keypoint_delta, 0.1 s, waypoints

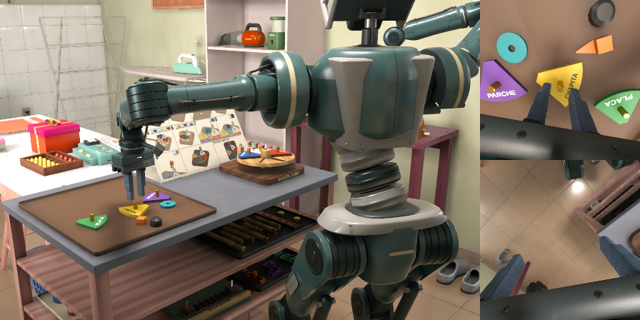R 474 280 1573, 0 100 0, -97 0 -26, 110. L -290 471 1288, 0 100 -1, -61 -1 -79, 27. Base. Camera 530, 0 28 96, 100 1 0

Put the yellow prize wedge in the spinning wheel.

R500500500 L500500500499500500499501500 B500501501
